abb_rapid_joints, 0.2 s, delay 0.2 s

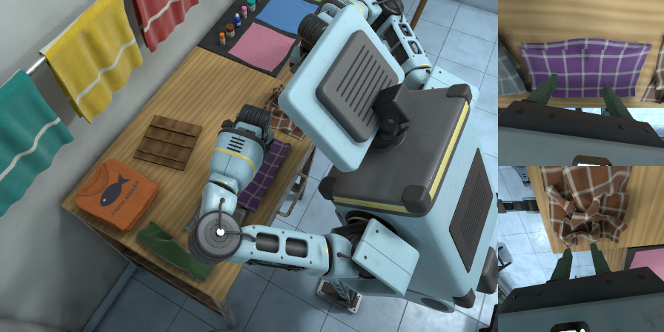R joints 137 48 -77 118 107 -105 -25, 446 -208 895, -1 0 -100, 99 15 -1, 35. L joints 149 32 -97 115 109 -87 69, 450 107 860, 0 0 -100, -19 -98 0, 84. Torso joints 231. Base. Camera 180 563 1811, 26 -40 -88, -86 -51 -2
T_ROB_R: MoveAbsJ [137.5,48.2,-76.6,118.3,106.6,-105.2,-25.4], vmax, fine, tool0;
T_ROB_R: g_MoveTo 35.0;
T_ROB_L: MoveAbsJ [149.5,32.5,-97.0,114.6,108.9,-86.9,69.2], vmax, fine, tool0;
T_ROB_L: g_MoveTo 84.4;
Set_torso [230.7];
Set_base [0.0,0.0,0.0];

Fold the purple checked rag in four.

T_ROB_R: MoveAbsJ [137.1,49.6,-76.3,118.0,106.2,-105.6,-28.4], vmax, fine, tool0;
T_ROB_L: MoveAbsJ [150.5,31.4,-98.5,113.6,109.4,-85.7,79.9], vmax, fine, tool0;
